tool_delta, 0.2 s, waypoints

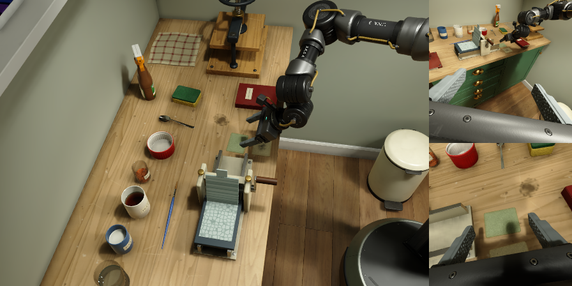R 42 998 771, -69 69 22, 26 -4 96, 89. L 426 737 225, -58 39 72, 79 4 61, 110. Camera 1068, -5 81 59, 100 7 0

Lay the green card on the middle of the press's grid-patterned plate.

R500499503501499499500 L500500500
